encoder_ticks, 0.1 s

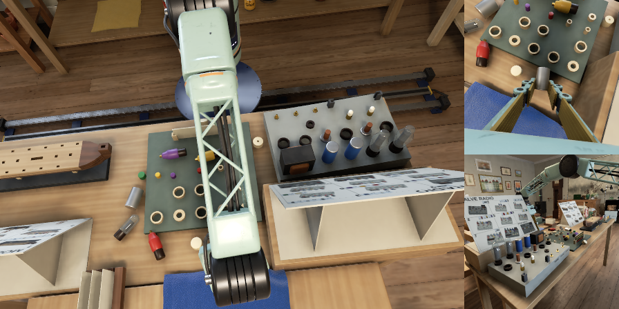R joints 36 68 46 -5 87 167, 779 -576 42, -35 13 -93, 36 93 0, 36. Torso joints 11. Base. Camera 963 -644 880, -39 27 -88, 68 73 -8
2453,2816,2577,1986,3040,3945,36,11,0,0,2048

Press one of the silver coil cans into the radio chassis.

2453,2800,2567,1987,3066,3943,0,12,0,0,2048
